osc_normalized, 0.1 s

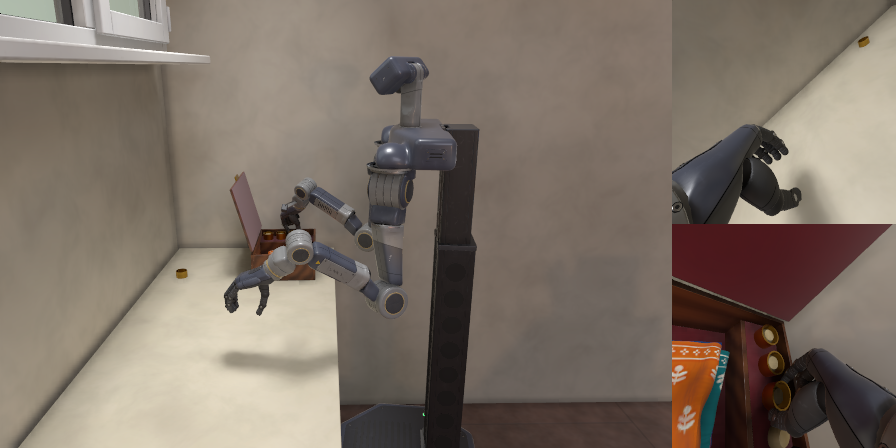R 475 -418 899, -15 -21 -97, 83 -55 0, 23, tips 15 20 124, 16 71 126, 6 45 63, -11 43 56, -22 41 51. L 448 338 932, 18 -1 -98, -98 3 -18, 49, tips 15 -15 125, 21 -79 125, 4 -79 125, -13 -80 121, -28 -82 109. Base. Camera 71 1542 1542, 11 -95 -29, -99 -12 0

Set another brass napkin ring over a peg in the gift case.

[0.000, 0.000, 0.000, 0.000, 0.000, 0.000, 0.45, 0.000, -0.011, 0.000, -0.001, 0.010, -0.001, 0.000, 0.000, 0.000, 0.000, 0.000, 0.000, 0.000, 0.000, 0.000, 0.000, 0.000, 0.000, 0.000, 0.000, 0.000, -0.03, 0.000, 0.000, 0.000, 0.000, 0.000, 0.000, 0.000, 0.000, 0.000, 0.000, 0.000, 0.000, 0.000, 0.000, 0.000, 0.000, 0.000, 0.000]
